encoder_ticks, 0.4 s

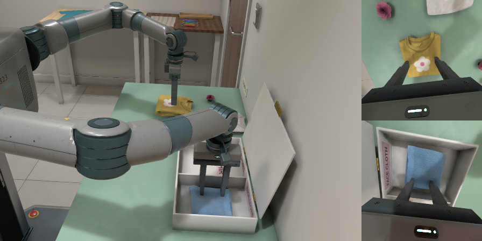R joints 95 20 -105 70 -81 78 -41, 730 -125 37, 0 0 -100, -100 0 0, 51. L joints 98 62 -103 102 92 -83 42, 581 413 62, 0 0 -100, 3 -100 0, 87. Torso joints 600. Base. Camera 639 -818 723, -2 84 -54, 100 4 4
3125,2274,849,2846,1125,2937,1578,51,3164,2752,878,3213,3100,1099,2524,87,600,0,0,2048

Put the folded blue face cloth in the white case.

3123,2273,849,2843,1125,2937,1576,62,3164,2752,878,3213,3100,1099,2524,87,600,0,0,2048
